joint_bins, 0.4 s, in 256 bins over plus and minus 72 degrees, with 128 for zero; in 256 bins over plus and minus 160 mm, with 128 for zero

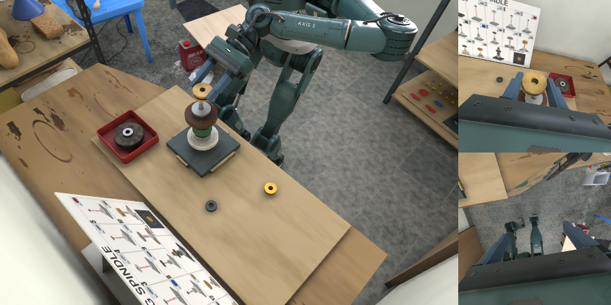R joints 121 51 -95 116 -64 98 -114, 368 -194 261, 0 0 -100, 0 -100 0, 110. L joints 111 52 -102 119 47 -63 -104, 566 179 266, 86 -8 -50, -10 -100 0, 47. Torso joints 393. Base. Camera 975 597 857, -44 -35 -83, -66 75 3

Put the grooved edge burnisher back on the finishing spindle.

128 128 128 128 128 128 128 255 125 126 127 130 123 126 133 88 127 128 128 128
